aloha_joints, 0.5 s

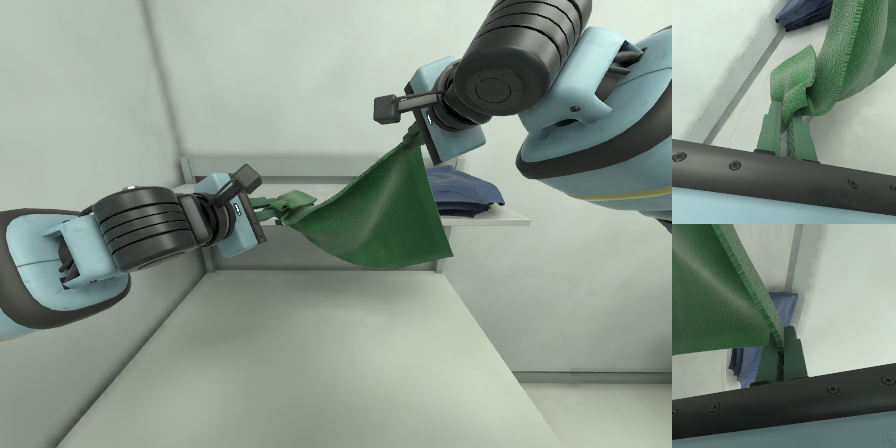R joints 122 30 -63 101 50 -91 -54, 568 -127 1420, 92 8 -38, 32 39 86, 3. L joints 103 45 -66 121 36 -64 0, 562 117 1303, 91 -36 -20, -35 -39 -85, 8. Torso joints 488. Base. Head 0 23. Camera 145 0 1447, 92 0 -39, 0 -100 0
[1.792, 0.781, -1.146, 2.112, 0.629, -1.112, -0.004, 0.08, 2.124, 0.522, -1.093, 1.770, 0.878, -1.587, -0.939, 0.03, 0.488, 0.000, 0.000, 0.000, 0.000, 0.399]

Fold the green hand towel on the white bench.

[1.661, 0.667, -1.106, 2.190, 0.375, -1.294, 0.377, 0.05, 2.240, 0.446, -1.131, 1.582, 0.967, -1.560, -1.325, 0.00, 0.488, 0.000, 0.000, 0.000, 0.000, 0.400]
